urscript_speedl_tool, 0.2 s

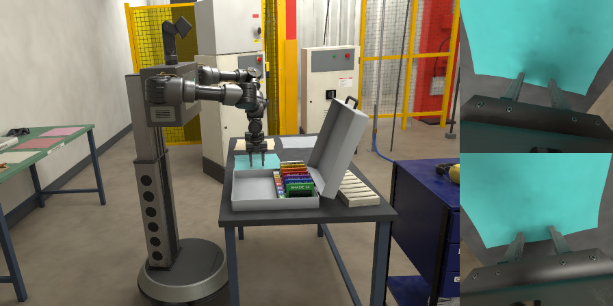R 105 638 1753, 0 100 0, 100 0 -3, 51. L 108 638 1960, -1 100 0, -100 -1 3, 49. Base. Camera 662, -2 31 95, 100 6 0

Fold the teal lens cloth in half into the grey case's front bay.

speedl(in_tool([0.002, 0.002, 0.036, 0.00, 0.00, 0.00]), a=5) # right
rq_move(138) # right
speedl(in_tool([0.003, 0.002, 0.039, 0.00, 0.00, 0.00]), a=5) # left
rq_move(142) # left
set_base([0.000, 0.000, 0.00])
